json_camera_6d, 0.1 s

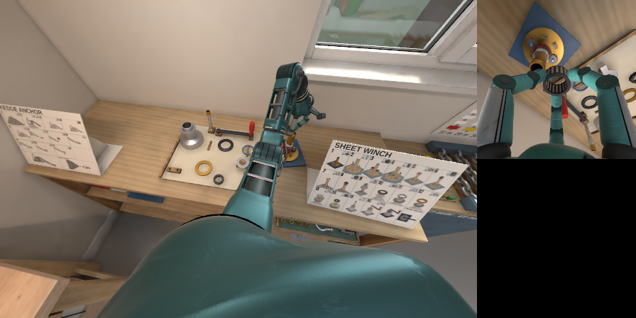R 224 -131 683, -1 59 81, -98 17 -13, 37, tips 0 -26 152, 23 13 152, -24 14 152. Base. Camera 704, 0 -56 -83
{"arm": {"position": [0.224, -0.131, 0.683], "rotation": [0.212, 0.790, -0.576, -0.977, 0.168, -0.130], "gripper": 0.037, "thumb": [0.000, -0.026, 0.152], "index": [0.023, 0.013, 0.152], "middle": [-0.024, 0.014, 0.152]}, "base": [0.000, 0.000, 0.000]}

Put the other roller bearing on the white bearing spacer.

{"arm": {"position": [0.248, -0.144, 0.697], "rotation": [0.137, 0.818, -0.559, -0.991, 0.114, -0.076], "gripper": 0.022, "thumb": [0.000, -0.016, 0.149], "index": [0.012, 0.007, 0.148], "middle": [-0.013, 0.007, 0.148]}, "base": [0.000, 0.000, 0.000]}
